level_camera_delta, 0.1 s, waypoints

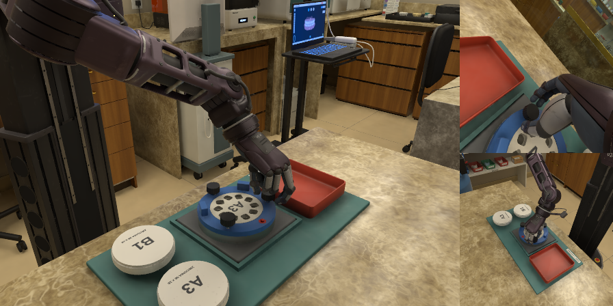R 70 360 553, -1 100 1, 85 2 -52, 33, tips 13 16 105, 20 61 105, 5 62 105, -8 34 55, -18 33 49. Base. Camera 427, 0 45 89, 100 0 0

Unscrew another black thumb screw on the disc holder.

R500501501500553500501t500500500i500500500m500500500r500500501l500500500 B500500500
